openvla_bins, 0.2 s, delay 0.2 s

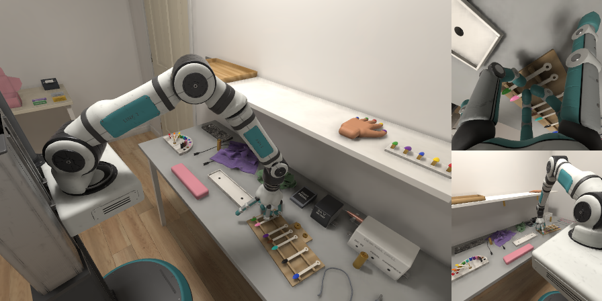R 164 257 888, -4 82 57, 46 52 -72, 13, tips 0 -15 133, 107 -34 135, 9 12 133, -9 12 133, -113 -36 129. Base. Camera 745, 4 -82 -57

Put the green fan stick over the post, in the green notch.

128 130 129 128 128 128 22 128 128 128 128 128 128 128 128 128 128 128 128 128 128 128 128 128 128
